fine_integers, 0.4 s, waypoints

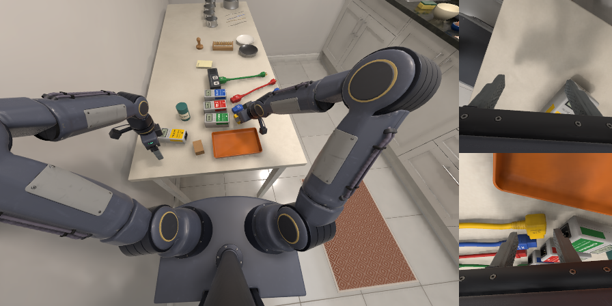R 543 -85 51, 50 28 -82, -49 87 0, 52. L 373 286 72, -4 8 -100, 91 42 0, 90. Camera 37 -2 618, 48 -2 -88, -4 -100 0
54290,-8481,5067,-6455,24601,2074,5234,37333,28588,7171,-16474,-25894,-678,9000

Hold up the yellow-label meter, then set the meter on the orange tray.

54724,-8024,3550,-6354,24634,2042,5234,45535,28592,6908,-22272,-21304,-870,9000
